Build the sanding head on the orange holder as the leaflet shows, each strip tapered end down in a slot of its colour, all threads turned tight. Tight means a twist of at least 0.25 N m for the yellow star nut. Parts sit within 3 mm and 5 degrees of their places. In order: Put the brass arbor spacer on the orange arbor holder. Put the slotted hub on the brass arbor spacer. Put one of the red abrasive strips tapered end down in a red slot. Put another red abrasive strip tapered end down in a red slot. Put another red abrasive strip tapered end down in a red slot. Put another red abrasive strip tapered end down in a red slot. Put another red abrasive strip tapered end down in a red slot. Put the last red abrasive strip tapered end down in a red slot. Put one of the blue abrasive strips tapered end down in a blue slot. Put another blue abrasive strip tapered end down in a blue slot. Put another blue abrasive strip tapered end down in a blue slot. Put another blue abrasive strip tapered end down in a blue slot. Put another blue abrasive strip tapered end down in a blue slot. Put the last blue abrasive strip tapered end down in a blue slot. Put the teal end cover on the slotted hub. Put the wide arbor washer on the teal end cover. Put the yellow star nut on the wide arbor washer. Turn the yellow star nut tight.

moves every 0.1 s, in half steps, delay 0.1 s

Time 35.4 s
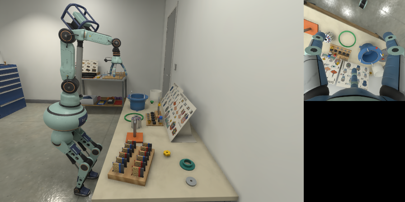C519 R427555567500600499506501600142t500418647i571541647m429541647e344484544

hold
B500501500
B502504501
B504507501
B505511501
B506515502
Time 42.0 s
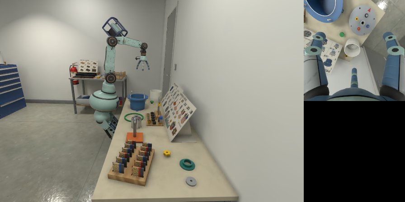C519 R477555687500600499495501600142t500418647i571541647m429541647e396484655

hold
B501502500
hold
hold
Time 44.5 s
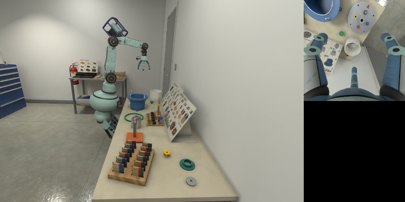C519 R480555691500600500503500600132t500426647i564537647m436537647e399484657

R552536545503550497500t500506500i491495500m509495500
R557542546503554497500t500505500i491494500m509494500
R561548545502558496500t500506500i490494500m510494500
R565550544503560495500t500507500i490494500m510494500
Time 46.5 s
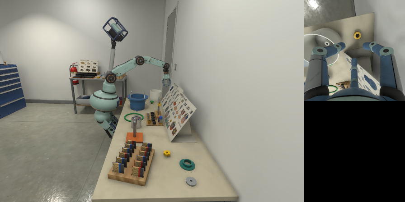C519 R555610713512599502577493437051t500466646i529516646m471516646e466532684

R523580496503516497500
R514574495503510497500
R510562496502506499500
R506552498502504499500
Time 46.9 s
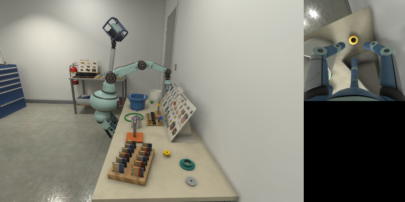C519 R560627712513599503567493426053t500466647i530517646m470517646e472544684

R504542499
R503528500
R502516499499502498500
hold
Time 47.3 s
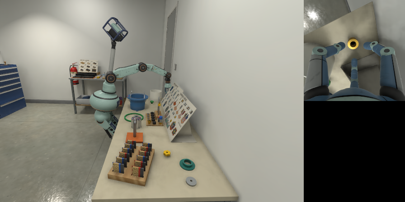C519 R561636712513599503566493425053t500466647i530517646m470517646e474549684

R500498500500500500500
hold
hold
R500514500
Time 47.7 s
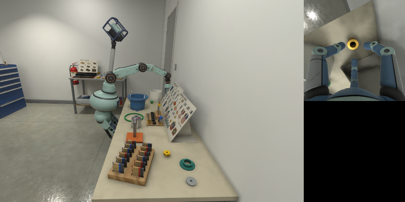C519 R562637712514599502565493424053t500466647i530517646m470517646e474549685

R500528497
R502538496
R500540497
R502540499
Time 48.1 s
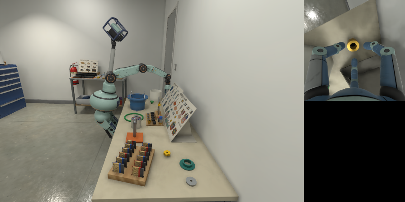C519 R562642711514599502565493425053t500466647i530517646m470517646e475552685

R502538499
R500530500
R500520500
hold
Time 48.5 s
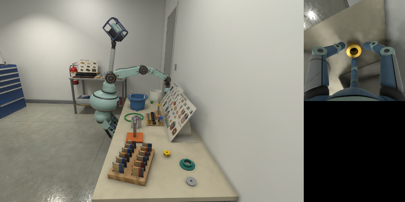C519 R562650711514599503565493424053t500466647i530517646m470517646e476556685

R500502500
R500500500t500505500i496498500m504498500
hold
Rt500505500i496498500m504498500
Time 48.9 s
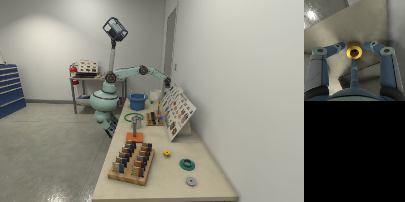C519 R562651711514599503565493425049t500468647i528517646m472517646e476557685

Rt500505500i496497500m504497500
Rt500505500i496497500m504497500
Rt500505500i496498500m504498500
Rt500505500i496498500m504498500
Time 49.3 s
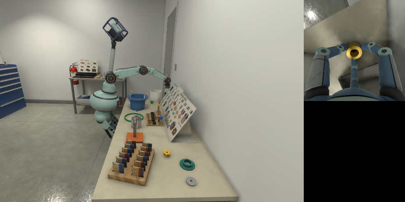C519 R562651711514599503565493425039t500473647i524514646m476514646e476557685

Rt500499500i496498500m499500500
Rt500503499i496498499m504497499
Rt500510496i488493495m513492495
Rt500514494i485491492m517490492
Rt500513495
hold
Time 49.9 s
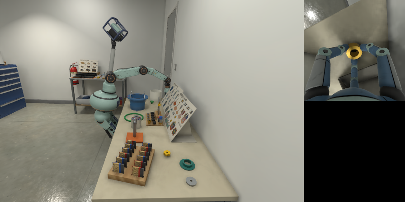C519 R562651711514599503565493425033t500476646i521512646m478513647e476557685

R500500500
Ri487492494
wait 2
R500484500
R500468500
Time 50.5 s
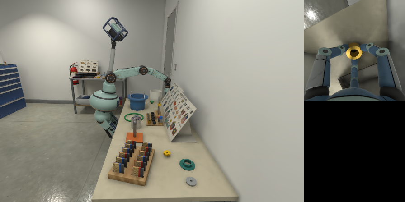C519 R562651711514599502565493425033t500476646i521512646m478513646e476557685

R500464500t500513495i486491493
R500468500t500512495i487492494m514491493
R500480500t500514494i485490492m516489492
Rt500516493i483489491m519488490
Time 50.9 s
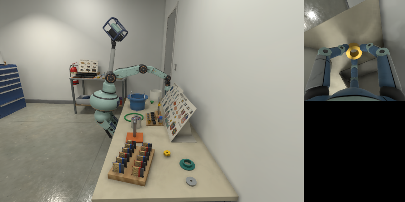C519 R562644711514599503565493425033t500476646i521512646m478513646e475553685

Rt500517492i481488489m521487488
Rm521487489
R500496500i481488490m520487489
R500478500
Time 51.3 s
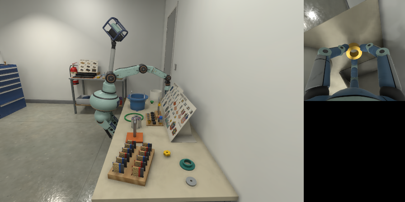C519 R562644711514599503565493425032t500476646i520512646m478513646e475553685

R499454498
R492420491
R485396483
R480390475
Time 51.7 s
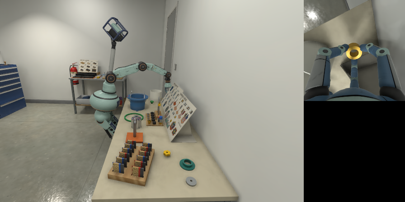C519 R561631710514599503565493425032t500476646i520512646m478512646e473546684

R478396469
R472404458
R464418449
R452432433
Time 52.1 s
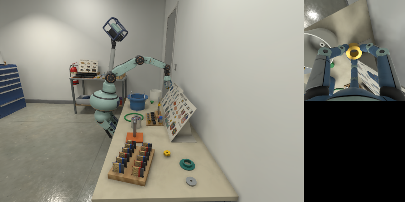C519 R555609702514599503565493425032t500476646i520512646m478512646e466529679

R442446415500500503500
R434468404
R429488398
R425496393
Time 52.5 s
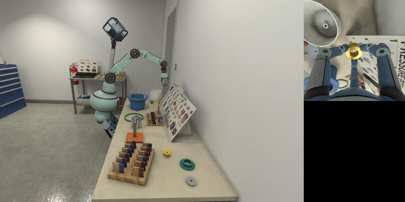C519 R542599683514599503565493425032t500476646i520512646m478512646e454511669

R425498393
R425498393500500503500
R425498393
R425498393
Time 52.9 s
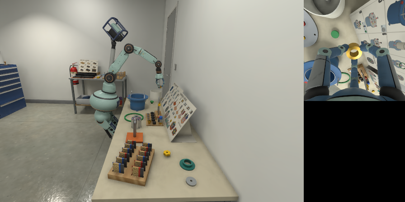C519 R526599659513599504565494425032t500476646i520512646m478512646e440500660

R426498395
R426500395500500503500i482487490m520486489
R426500395
R429498395
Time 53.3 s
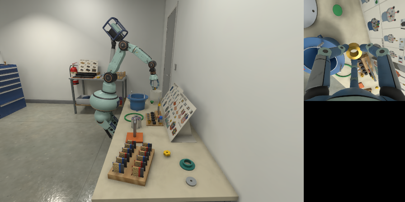C519 R507599633512599504565495425032t500476646i520512646m478512646e427492652

R429498395
R435500405
R447502421
R462502445
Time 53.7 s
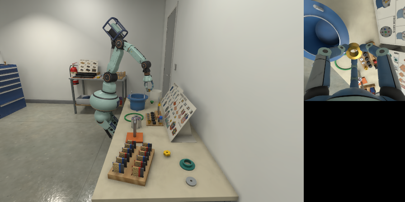C519 R494598614512599505565495425032t500476646i520511646m478512646e422491649

R477504464
R488504481
hold
hold
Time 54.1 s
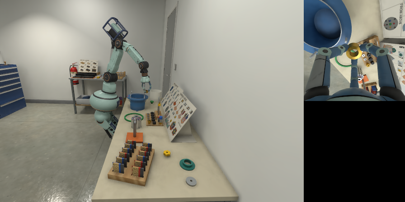C519 R489599608512599504565495425032t500476646i520511646m478512646e421490647

R500498500
hold
B500499500
B499496500
B499493500
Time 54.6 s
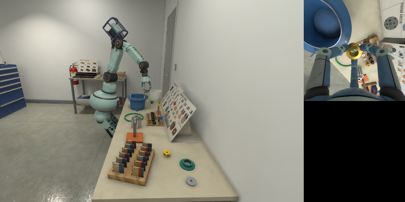C519 R489599607512599504565495424032t500476646i520511646m478512646e421490647

B499491500
Rt500518492i483487490m519485489 B498489500
B498486500
B497483500
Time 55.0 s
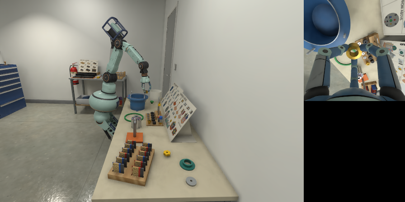C519 R489599603512599504565495425032t500476646i520511646m478512646e421490643

B497481500
B497479501
B496477501
B496474500
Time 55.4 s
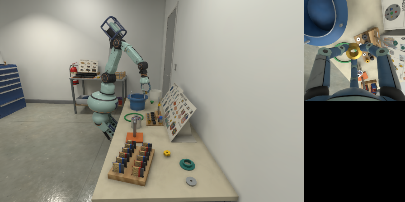C519 R488599594512599504566495425032t500476646i520511646m478512646e420490635

B496472500
B495471500
B495469500
B495468501
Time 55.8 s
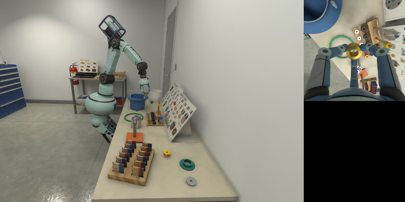C519 R487599582512599504566495425032t500476646i520511646m478512646e419490623

B495466501
B494465500
B494463500
B494463501
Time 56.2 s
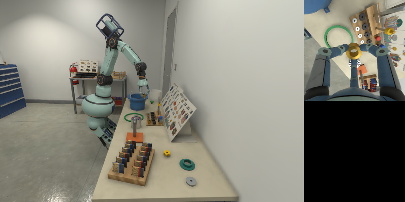C519 R485599566512599504566495425032t500476646i520511646m478512646e417490608

B494462501
B494462500
B494461500
B494461501
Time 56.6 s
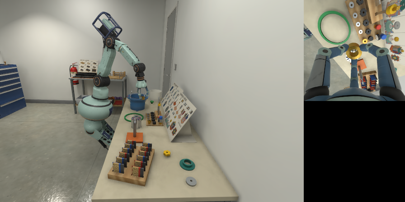C519 R483599549512599504566495425032t500476646i520511646m478512646e415490591

B494460501
B494460500
B494461500
B494462500
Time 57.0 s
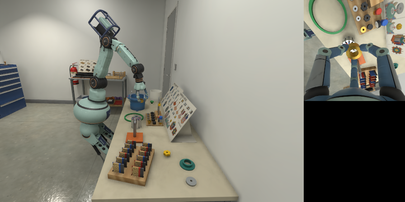C519 R482599532512599504566495425032t500476646i520511646m478512646e413490574

B494463501
B494463501
B494464500
B495466500
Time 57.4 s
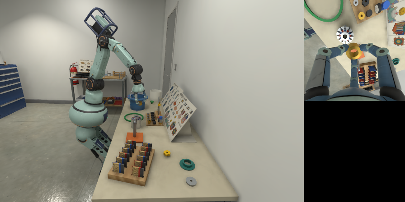C519 R480599515512599504566495425032t500476646i520511646m478512646e412490557

B495466501
Ri484487491 B495468501
B495469500
B495472500
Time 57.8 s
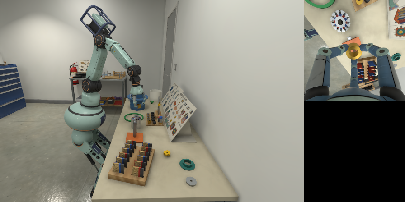C519 R478599501512599504566495425032t500476646i520511646m478512646e410490542

B496474500
B496475500
B496477500
B497479501
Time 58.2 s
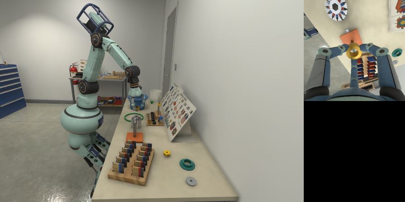C519 R477599488512599504566495425032t500476646i520511646m478512646e408490527

B497482501
B498484500
B498487500
B498490500
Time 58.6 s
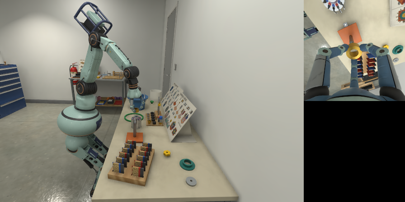C519 R476599481512599504566495425032t500476646i520511646m478512646e408490521

B499492500
B499494500
hold
hold
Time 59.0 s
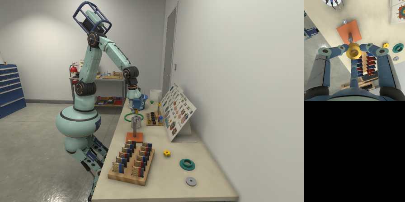C519 R476599478512599504566495425032t500476646i520511646m478512646e408490518

hold
hold
hold
hold
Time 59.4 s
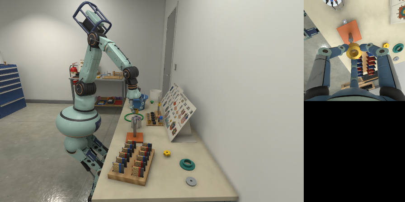C519 R476599478512599504566495425032t500476646i520511646m478512646e407490517

hold
R501504502
R504512502
R504524502
R504532502
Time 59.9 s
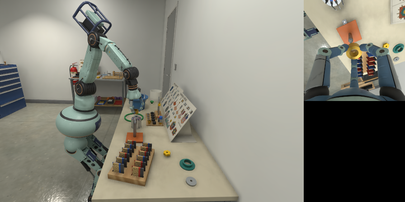C519 R476600479511599504566495425032t500476646i520511646m478512646e408491517

R503526503
R501520502
R500510500
hold
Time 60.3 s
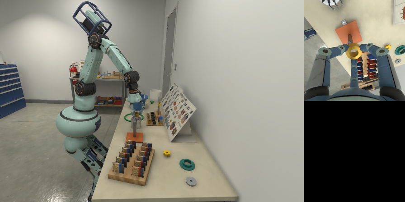C519 R477606479511599504566495425032t500476646i520511646m478512646e411492515

Rt499518492i485487492m519485489
hold
R498502501
R493512501501500502500
R487524501504500505500
